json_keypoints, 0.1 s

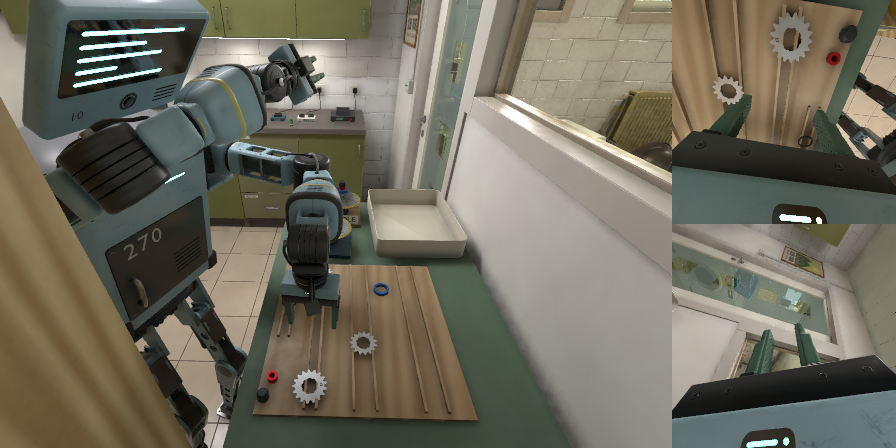R 322 356 579, 3 100 2, -54 0 84, 29. L 488 3 139, 0 1 -100, -96 -29 0, 84. Base. Camera 715 -392 688, -34 76 -55, 91 41 1
{"right": {"points": [318.3, 236.4, 576.5, 335.0, 356.4, 557.9, 308.3, 356.4, 599.5]}, "left": {"points": [488.7, 2.0, 258.6, 438.5, -12.1, 138.7, 537.7, 18.1, 138.4]}, "base": [0.0, 0.0, 0.000]}

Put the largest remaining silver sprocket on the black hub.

{"right": {"points": [318.5, 236.0, 576.4, 335.1, 355.9, 557.9, 308.4, 355.9, 599.5]}, "left": {"points": [508.4, -51.7, 229.6, 459.1, -65.2, 109.2, 558.8, -36.9, 109.9]}}
